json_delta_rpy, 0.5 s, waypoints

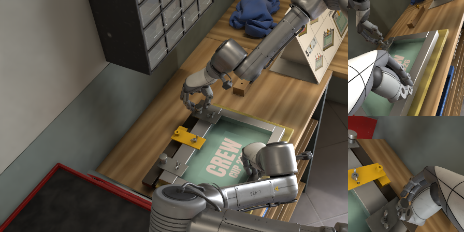R 703 -244 900, -1 -2 -100, 94 34 -1, 25, tips 15 30 134, 26 71 135, 7 71 134, -11 44 65. L 435 -85 878, 1 0 -100, -74 67 -1, 0, tips 18 -44 133, 24 -57 134, 6 -58 134, -11 -61 131. Base. Camera 222 631 1926, 38 -57 -73, -89 -45 -11

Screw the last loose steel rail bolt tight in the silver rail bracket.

{"right": {"position": {"x": 2.6, "y": -1.1, "z": 0.0}, "rotation": {"roll": 0.9, "pitch": -0.3, "yaw": 29.2}, "grip": 0.25, "thumb": {"thumb_x": 0.2, "thumb_y": 0.1, "thumb_z": 0.2}, "index": {"index_x": 0.0, "index_y": -0.4, "index_z": 0.0}, "middle": {"middle_x": 0.0, "middle_y": 0.5, "middle_z": 0.5}, "ring": {"ring_x": 0.0, "ring_y": -0.8, "ring_z": 6.5}}, "left": {"position": {"x": 0.3, "y": 1.9, "z": -10.8}, "rotation": {"roll": 0.1, "pitch": 0.1, "yaw": 0.4}, "thumb": {"thumb_x": -0.1, "thumb_y": -1.6, "thumb_z": -0.2}, "index": {"index_x": -0.1, "index_y": -0.4, "index_z": 0.0}, "middle": {"middle_x": 0.5, "middle_y": -0.6, "middle_z": 0.0}, "ring": {"ring_x": 0.0, "ring_y": -0.7, "ring_z": 0.0}}, "base": {"forward": 0.0, "left": -0.1, "turn_left": 0.0}}
